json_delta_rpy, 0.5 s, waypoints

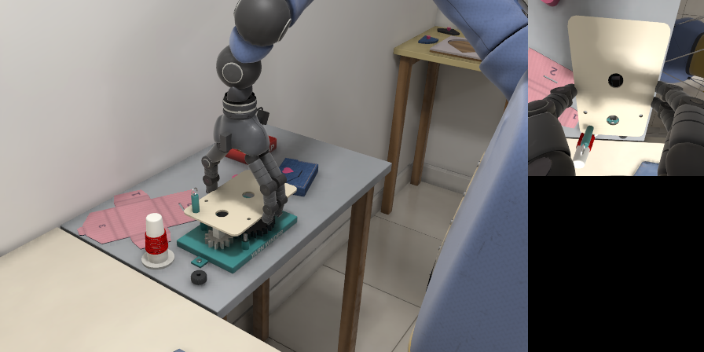R 549 80 81, 0 -2 -100, -100 1 0, 125, tips 0 -76 177, 15 71 179, -15 71 178. Camera -22 822 653, 50 -71 -49, -82 -58 1

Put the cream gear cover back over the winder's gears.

{"arm": {"position": {"x": 0.4, "y": 12.8, "z": -10.4}, "rotation": {"roll": 0.7, "pitch": -0.1, "yaw": 0.0}, "grip": 0.72, "thumb": {"thumb_x": 0.0, "thumb_y": 16.6, "thumb_z": 1.4}, "index": {"index_x": 0.0, "index_y": -11.9, "index_z": 1.2}, "middle": {"middle_x": 0.0, "middle_y": -12.2, "middle_z": 1.3}}}
